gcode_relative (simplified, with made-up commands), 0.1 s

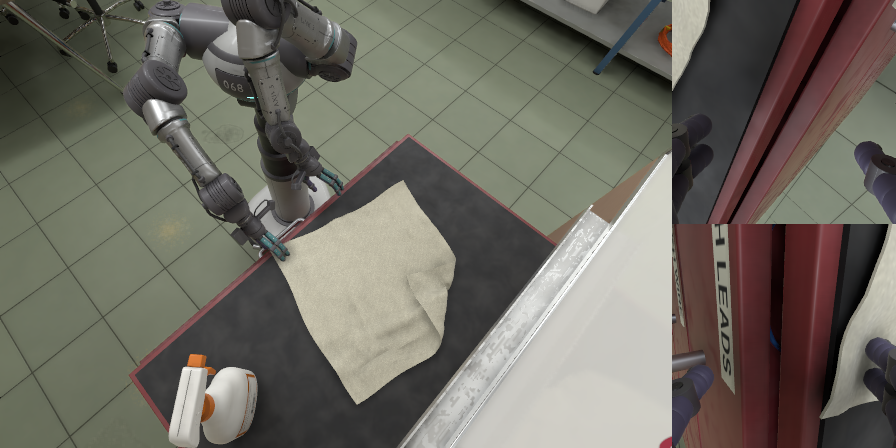R 415 139 889, 22 52 -82, 33 75 57, 67, tips 0 -38 96, 8 41 97, -8 41 96. L 256 220 918, 10 51 -85, -16 -84 -52, 64, tips 0 38 96, 8 -37 97, -8 -37 97. Camera 653 327 1609, -41 -9 -91, -22 98 1

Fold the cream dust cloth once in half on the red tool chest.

T1 G91 G1 X-1.0 Y-1.0 Z1.1 A0.0 B0.0 C0.0 S62.4
T1 M100 (thumb) 0.0 2.3 -0.6
T1 M100 (index) 0.0 -2.6 -0.3
T1 M100 (middle) 0.0 -2.6 -0.3
T2 G91 G1 X0.0 Y0.0 Z0.0 A0.0 B0.0 C0.0 S63.9
